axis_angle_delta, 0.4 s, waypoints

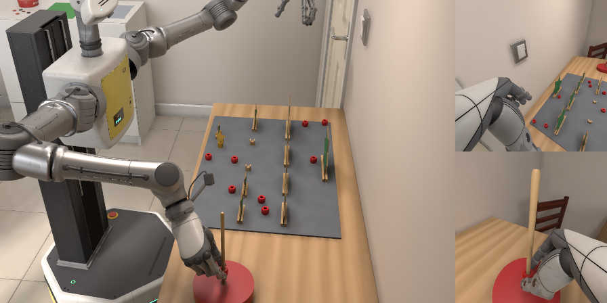R 583 -589 75, 48 13 -87, 25 -97 -1, 7, tips 16 34 135, 17 66 135, 7 48 68, -11 47 60. L 639 330 350, -22 -37 -90, -86 52 0, 104, tips 9 10 133, 25 -112 135, 6 -113 135, -11 -113 131. Base. Camera 749 -1334 893, -16 82 -55, 98 19 -1

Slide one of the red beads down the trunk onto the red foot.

right position: 0.0 0.1 -2.8; rotation: -0.60 -0.75 -0.28 0.1; gripper: 0.0; thumb: 0.0 0.5 -0.1; index: 0.1 -0.4 -0.1; middle: 0.0 0.0 0.1; ring: 0.0 0.0 0.0
left position: 0.0 0.0 0.0; index: 0.0 0.0 0.0; middle: 0.0 0.0 0.0
